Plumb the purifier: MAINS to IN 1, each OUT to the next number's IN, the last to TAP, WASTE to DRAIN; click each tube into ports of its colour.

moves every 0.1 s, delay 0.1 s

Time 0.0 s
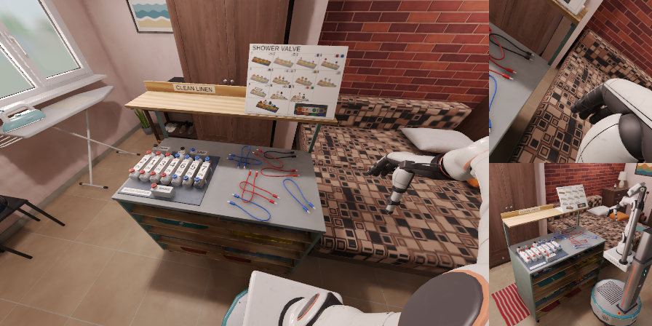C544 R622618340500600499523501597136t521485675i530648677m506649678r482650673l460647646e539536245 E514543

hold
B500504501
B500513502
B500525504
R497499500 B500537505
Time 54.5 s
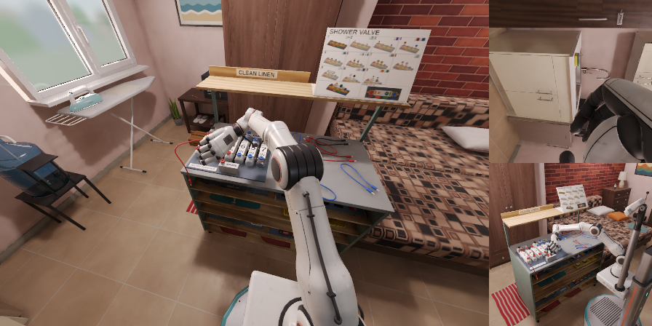C544 R453633394422560516474491404016t524540655i524593656m509562605r486558593l470555585e531569318 E514543

R486508464510482489500
R486509464511479488500
R486509465512477488500
R487509468511475488500
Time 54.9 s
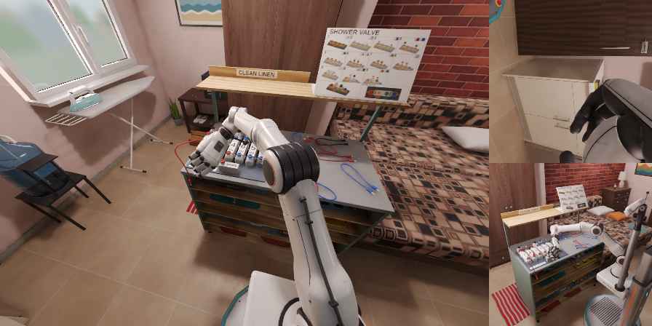C544 R448637382427568508495507400016t524540655i524593656m509562605r486558593l470555585e526565314 E514543

R488508470510474488500
R488509472509474489500
R488510473508473489500
R488511475507473490500
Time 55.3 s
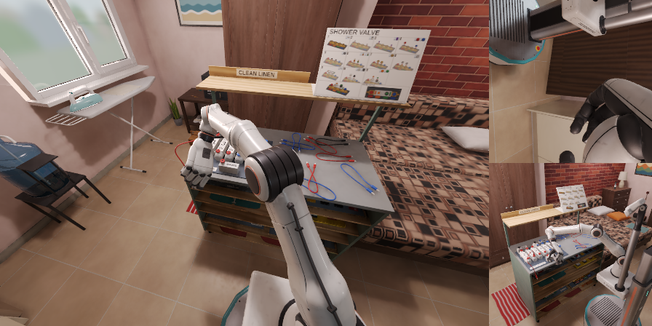C544 R443643367440580493539522410016t524540655i524593656m509562605r486558593l470555585e514567309 E514543

R488511477507472491500
R489512479506472491500
R488513479505472490500
R488513481505472491500
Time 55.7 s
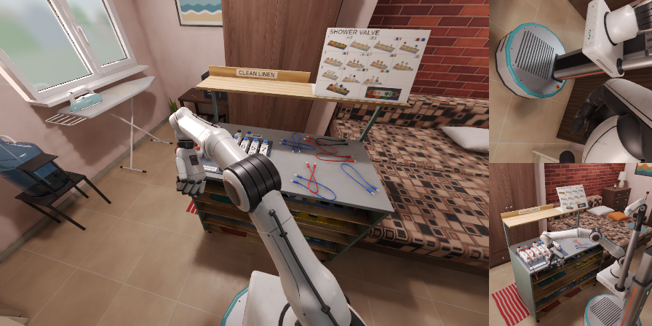C544 R440647358454587481571523433016t524540655i524593656m509562605r486558593l470555585e505570307 E514543

R488514482504471491500
R489514483503472491500
R489515484502472491500
R489515485501471491500
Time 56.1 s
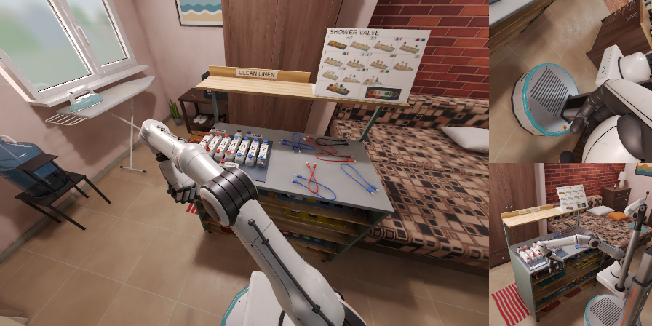C544 R436653351476593472594515470016t524540655i524593656m509562605r486558593l470555585e493577303 E514543

R488516486501472490500
R488516487501473490500
R489517487500472490500
R489517488499472490500
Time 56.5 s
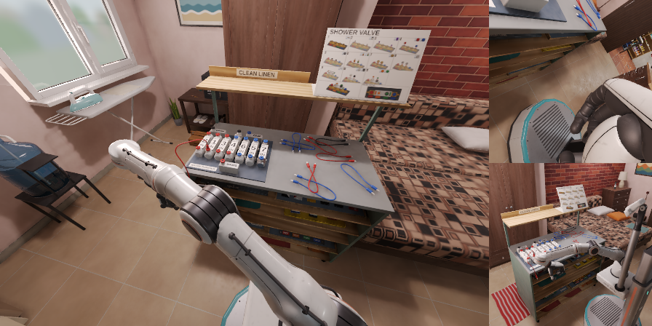C544 R432661344506594468599499517016t524540655i524593656m509562605r486558593l470555585e480589296 E514543

R489517489499472489500
R488517490499472489500
R488517491499473488500
R488517492499474488500
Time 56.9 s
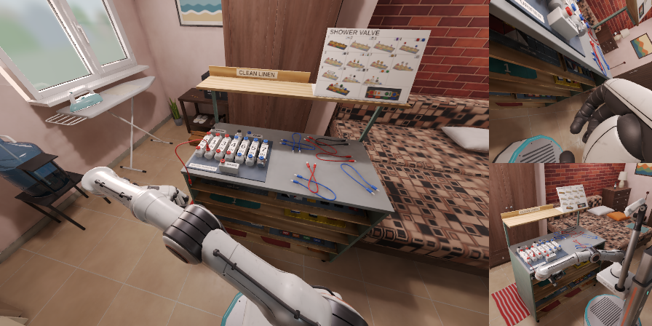C544 R429667341532591472584487552016t524540655i524593656m509562605r486558593l470555585e474595290 E514543

R488518492498473488500
R488519493498473487500
R488520495499474486500
R489521498499474486500
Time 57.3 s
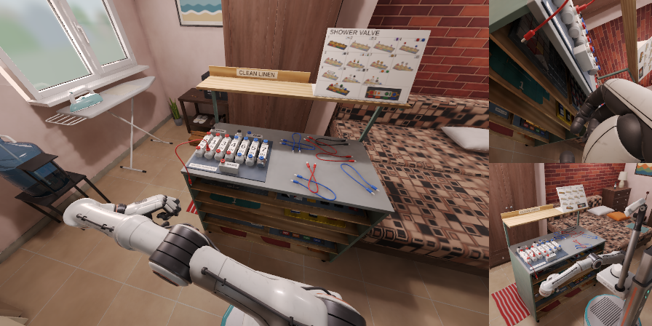C544 R424675339560579489549474583016t524540655i524593656m509562605r486558593l470555585e466604280 E514543

R489522500499474485500
R490522504499475485500
R491522508499475485500
R493520514500476485500
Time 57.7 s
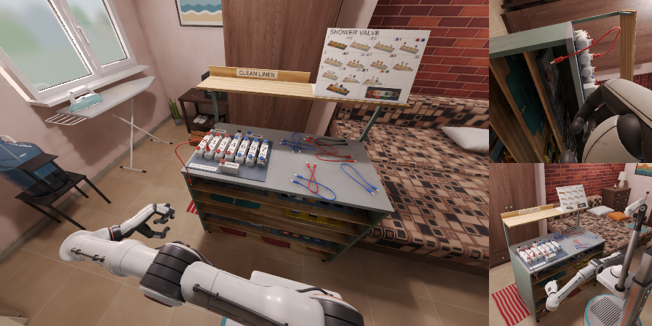C544 R420683341577562514508469595016t524540655i524593656m509562605r486558593l470555585e464609273 E514543

R495519519500476484500
R499516523501476483500
R501514525501476483500
R502514528502477484500
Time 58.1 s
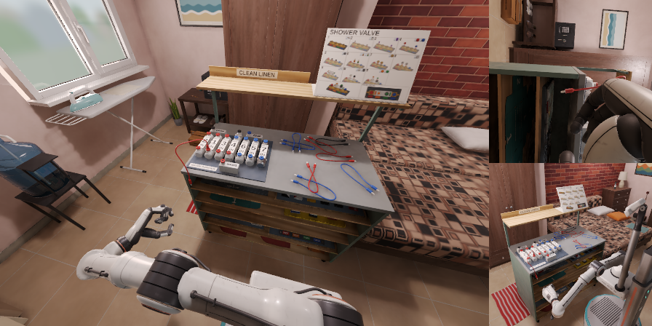C544 R418690351581540542467473590016t524540655i524593656m509562605r486558593l470555585e463609272 E514543

R503514531502478483500
R504512533503479484500
R506510533503481486500
R508506530502487491500
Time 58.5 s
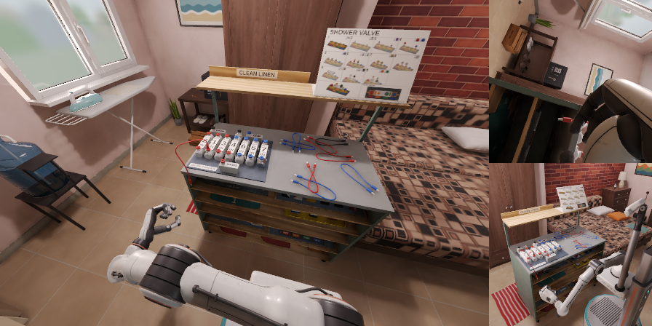C544 R418694365571518568434483574016t524540655i524593656m509562605r486558593l470555585e465608277 E514543

R509503525501493495500
R506501515
R503500505
hold
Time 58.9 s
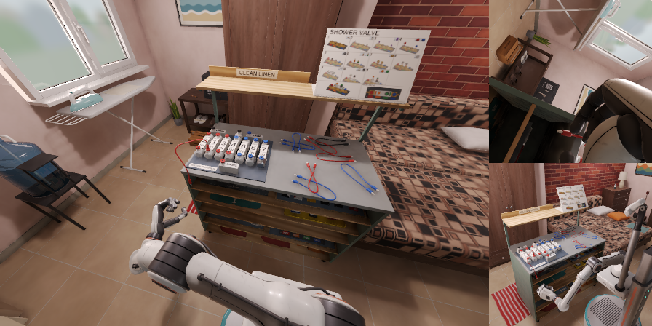C544 R419695374566511574427487567016t524540655i524593656m509562605r486558593l470555585e466608281 E514543

hold
hold
hold
R502499501
hold
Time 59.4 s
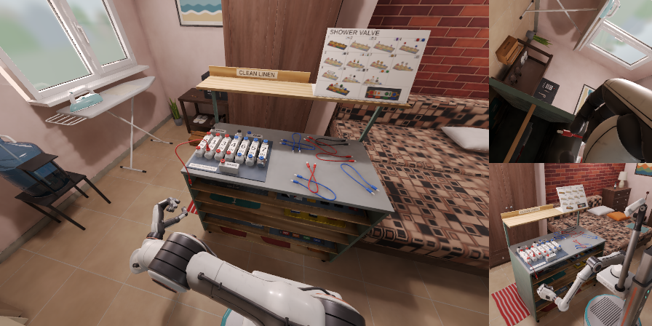C544 R420695374566512574427487567016t524540655i524593656m509562605r486558593l470555585e466607281 E514543

R501500501
hold
hold
hold
R501494499497504502500
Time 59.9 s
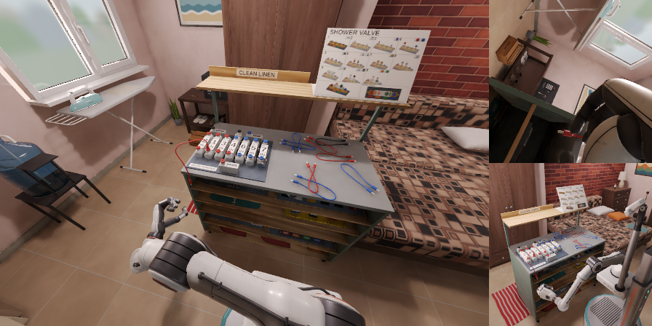C544 R420695374566512574427487567016t524540655i524593656m509562605r486558593l470555585e466608281 E514543

R500489498494507504500t500502499i500497499m500500499r500500499l500500499
R499487498493508505500i500498500m500500501r500499500
R500487498493510506500t500501499m500500501
R501480497490514510500t501505498i501495498m500500497r500500498l501500498
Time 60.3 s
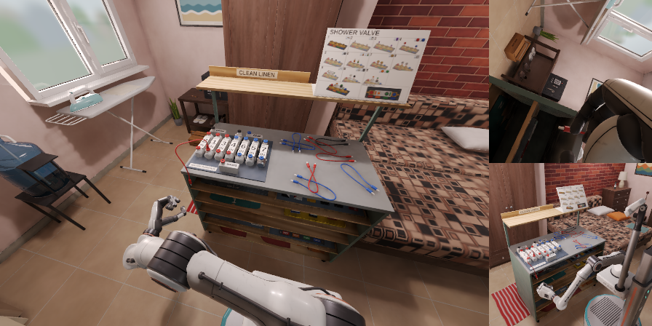C544 R420692373572521566435489575014t524542654i524592656m509562605r486557593l470555584e467604281 E514543

R501474496488518515500t500499500i500499500m500501500r500500501l501500500
R500470496488520519500t501502500i501496499m500500499r500500499l500500499
R500472496489520520500t500499501i500500501m500500502r500500502l500500501
R501472496491519521500t500502500i500498500r500501500
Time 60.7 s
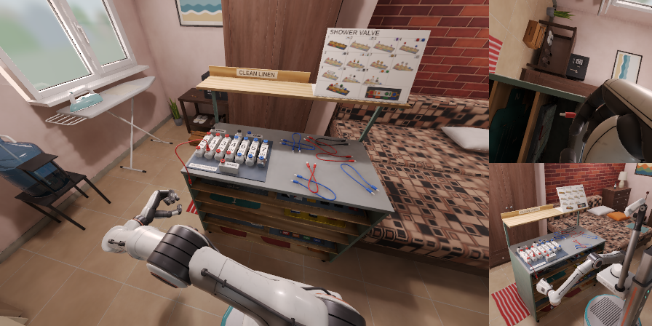C544 R420683370578547540459491591011t524543654i525589656m509562604r486557593l470555584e470597282 E514543

R502473496493518522500t500500501i499501501r500500501
R502473495495518523500
R502474495497518523500
R503474496499518523500
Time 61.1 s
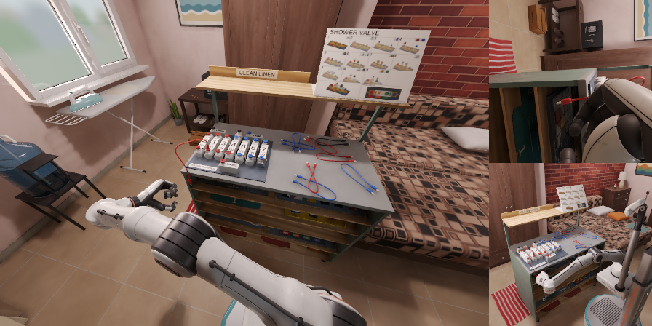C544 R420673367565575514489491599011t524544655i525590657m509562605r486557594l470555584e475586285 E514543

R503475495500519523500
R503477495502520522500
R502478495504520520500
R502480495504522518500
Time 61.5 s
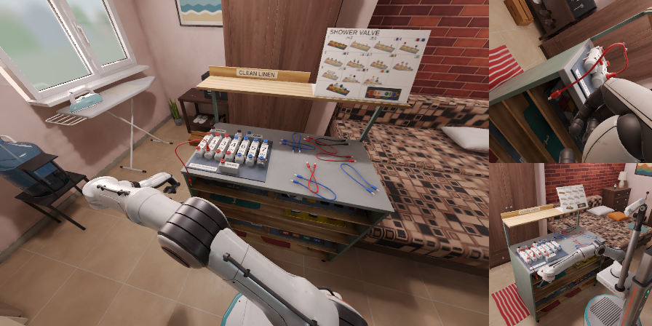C544 R419665364538593501520490597011t524543655i525590657m509562605r486557594l470555584e482575285 E514543

R503481496504523516500
R503482497504524515500
R503482496503525514500
R502484496500525514500
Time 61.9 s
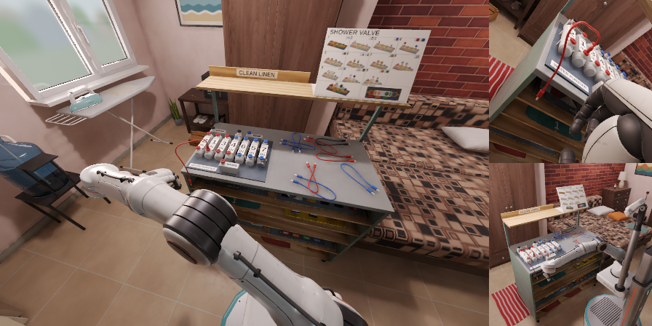C544 R419658363516599499551493586011t524543655i525590657m509562605r486557594l470555584e485571285 E514543

R502484497498525514500
R503484498496525514500
R503484498494525514500
R503484498493525514500
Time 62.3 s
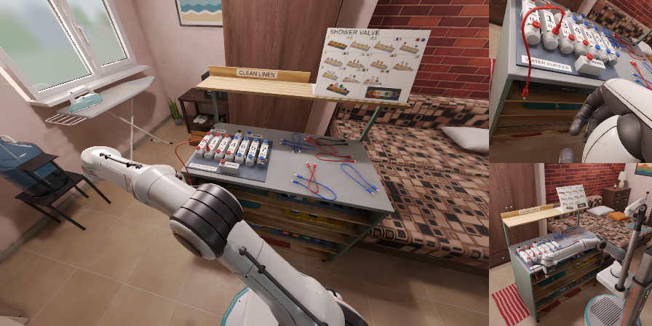C544 R418651361493600496579508561011t524543655i525590657m509562605r486557594l470555584e488570287 E514543

R504484499493525513500
R505484500494526511500
R505484501494527509500
R506485503495528507500
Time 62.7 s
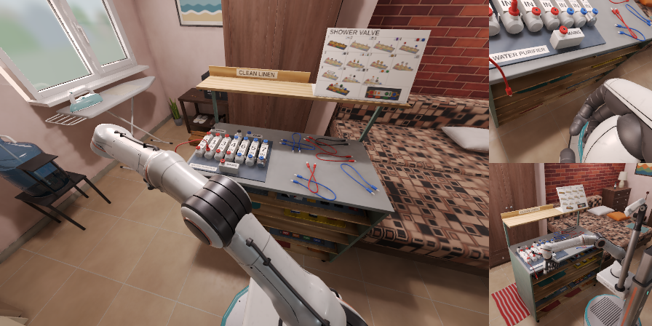C544 R418643361470595496593531519011t524543655i525590657m509562605r486557594l470555584e492569292 E514543

R508487506494528505500
R509493509492527504500
R509500512491526504500
R509506513489526506500
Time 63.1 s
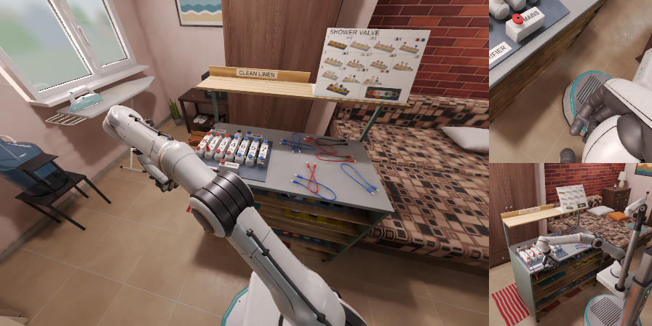C544 R420639364462592502590537477011t524543655i525590657m509562605r486557594l470555584e492575300 E514543

R509508512488526508500
R508509512488525509500
R507510511488524511500
R507513510488523513500
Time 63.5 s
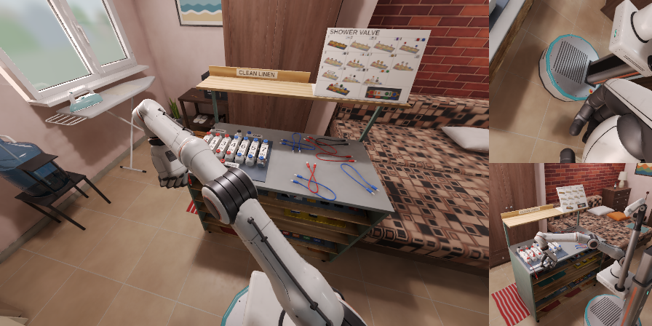C544 R422642370453588504568539438011t524543655i525590657m509562605r486557594l470555584e498579308 E514543

R507513510489523515500
R506513510491523516500
R506514509493524517500
R506515508495524518500
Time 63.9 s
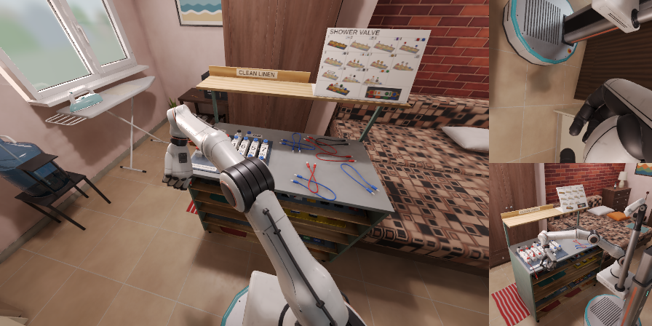C544 R423647374440580508539538416011t524543655i525590657m509562605r486557594l470555584e506573310 E514543

R507515508495524518500
R507516508494523517500
R506517509493523515500
R505518509489523514500
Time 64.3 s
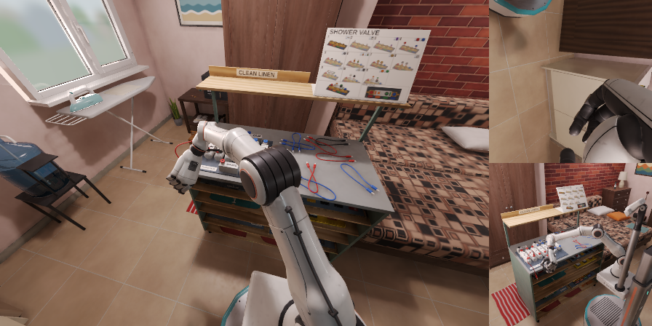C544 R424654380428563528491532406011t524543655i525590657m509562605r486557594l470555584e518562307 E514543

R505518509486521513500
R506520509484521511500
R506523510484522510500
R505525511487523509500
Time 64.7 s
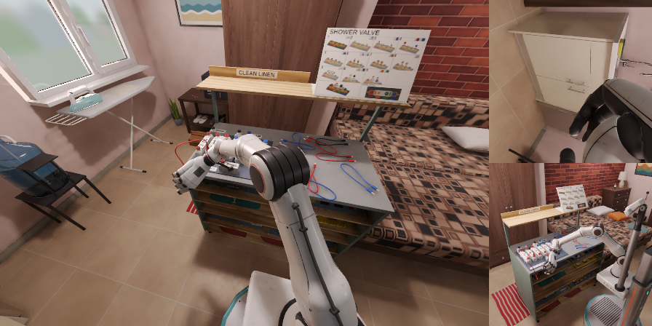C544 R426662385429559539457506410011t524543655i525590657m509562605r486557594l470555584e521565311 E514543

R505528512492525506500
R504530513498526504500
R504531513502526502500
R502529514508521503500
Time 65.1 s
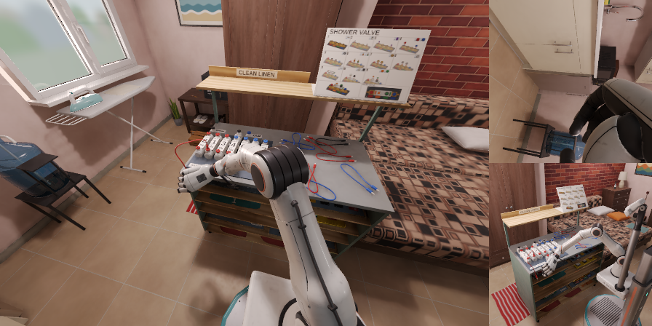C544 R427673391439558554430493429011t524543655i525590657m509562605r486557594l470555584e520565311 E514543

R498527517514516504500
R496521516515510503500
R495514512515505502500
R497505506511502502500
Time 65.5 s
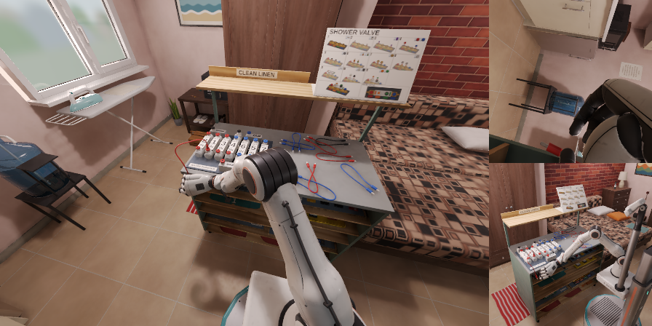C544 R427683400452546574415496447010t525544655i525590657m509562605r486557594l470555584e516570313 E514543

hold
hold
R498499501500502498500t497497501
R495499502498506498500
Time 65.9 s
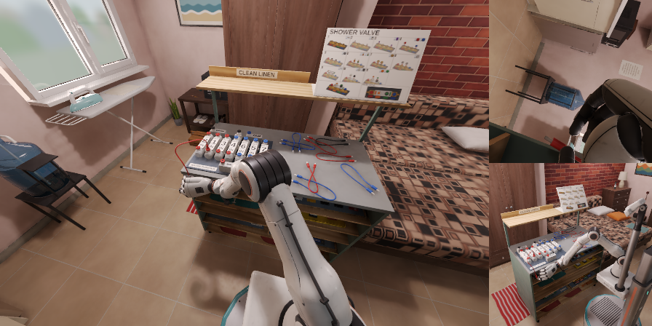C544 R426684402453538579414499449009t526545654i525590657m509562605r486557594l470555584e514572314 E514543

R494499502498509498500t497497501
R494499502498509498500t496498500
R494499501498508498500
R495499502498508498500
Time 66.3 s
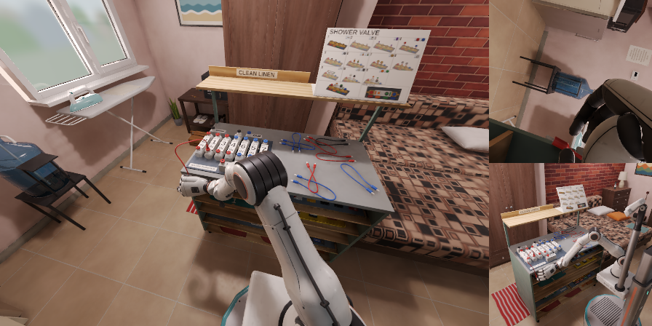C544 R425685403464542583408499460011t525543655i525590657m509562605r486557594l470555584e511571312 E514543

R495501505499505499500
R494503507
R495504509
R497503509t499500500
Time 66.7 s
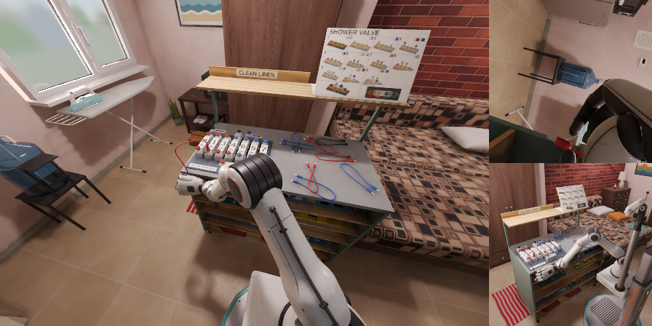C544 R422686406471544585405500468012t523542655i525590657m509562605r486557594l470555584e508572311 E514543

R499502507
R499501505
Rt499500500
hold
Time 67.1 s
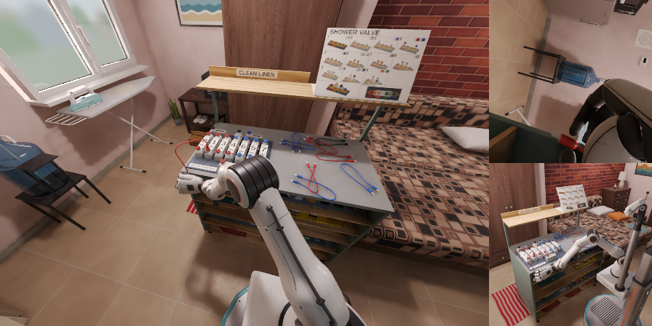C544 R421688409471544585405500468011t524543655i525590657m509562605r486557594l470555584e507575313 E514543

hold
Rt500505500i501495500
hold
Ri500495500
Rt500503500i500495500
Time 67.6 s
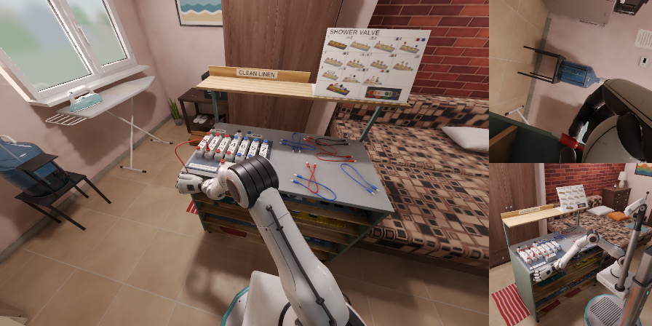C544 R421688409471543585405500468005t525547655i525586657m509562605r486557594l470555584e507575313 E514543

Ri501495500
Rt500503500i501494500
Rt500499500i500499499
Rt500502498i500497497m500500499r500500499l500500499
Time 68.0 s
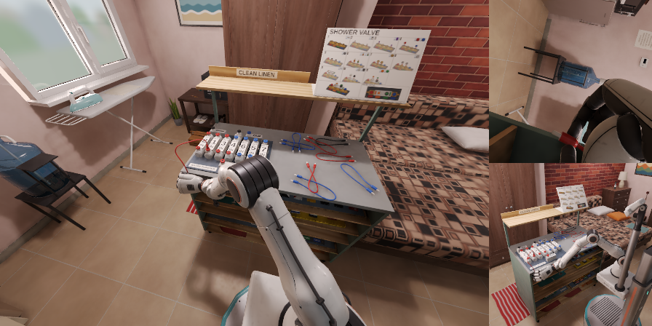C544 R421688409471544585405500467001t525549655i526581658m509562605r486557594l470555584e507575313 E514543

Rt500506497i501494496m500500496r500500496l501500496
Rt501509496i502492496m500500495
Rt500506498i501494498m500500495r500500496l501501496
Rt500504498i500497499m500500495r500500496l501501496
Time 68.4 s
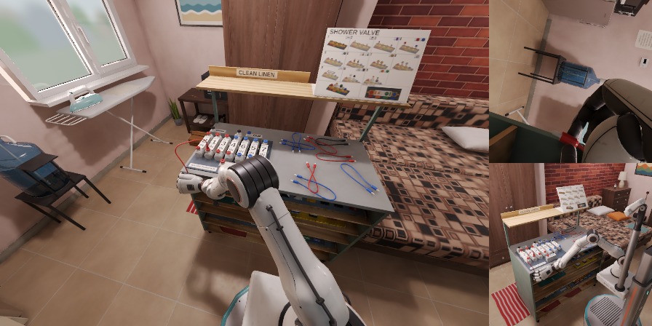C544 R421688409471544585405500467000t525550654i527580656m509562601r486557590l470556581e507575313 E514543

Rt500504499m500500496r500500496
Rm500500496r500501496l500501497
Rm500500496r499501496l500501497
hold
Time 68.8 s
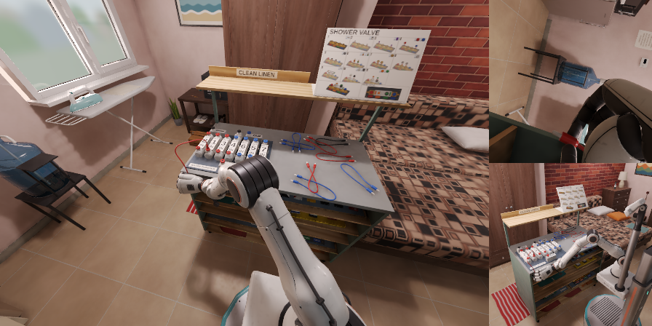C544 R421688409471544585405500467000t525550654i526580656m509562595r487557585l470557576e507575313 E514543

Rm500500496r499501497l500501497
hold
R500498498m500501497r500502498l500501498
hold
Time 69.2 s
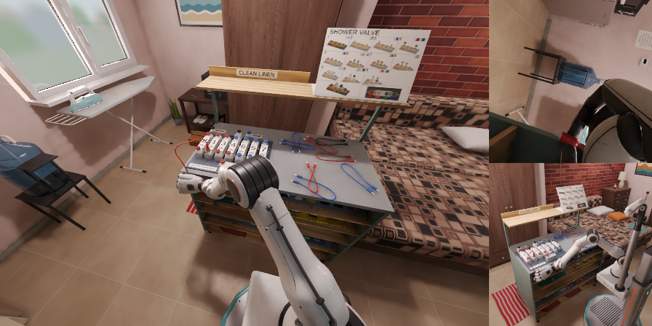C544 R421688409471544585405500467000t525550654i526580656m509562591r486558581l469558573e507575313 E514543

Rt501504498m500502498r500502498l500501499
hold
R501499498t501505497i501495498m500501500r499502499
R500496492t501509496i502492496m500500502r500501501l501499501
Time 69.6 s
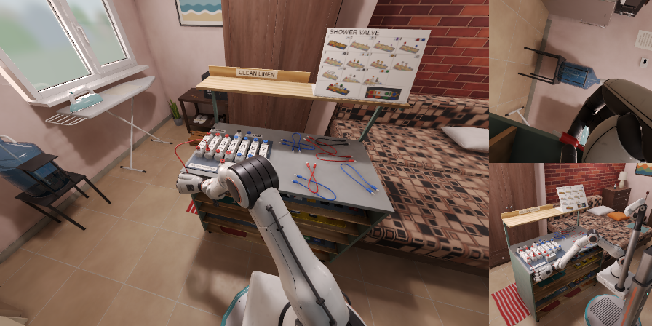C544 R421688409471544585406500467001t525550654i526580656m509564589r486560580l469560572e507575312 E514543

R498493484t501511495i502489495m500500501r500501500
R496490476500501500500t501511496l501500500
R497487469m500500499
R503479463499502500500t501513495i502488494
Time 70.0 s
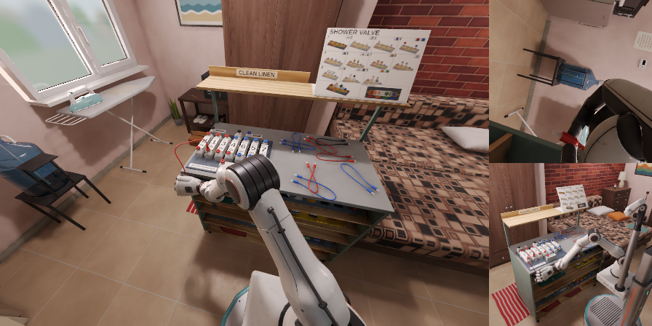C544 R420685403471544585405500468000t525551653i526580656m509564590r486561580l469559573e507571309 E514543

R513470462t502515493i503486492
R523463472498503500500t502517492i503483491
R531460486498504501500t503520490i504481489
R536458499498504501500t503522489i504479487
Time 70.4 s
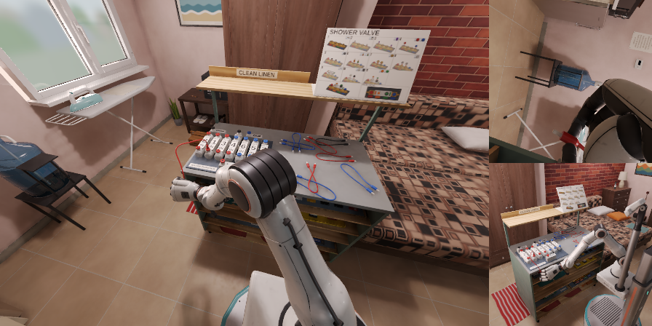C544 R425674389473545585404499470000t525551653i526580656m509564589r486561580l469559572e512558298 E514543

R538459508497504500500t504524488i505477486
R538458514497504500500
R538459517498504501500
R539461520498505501500
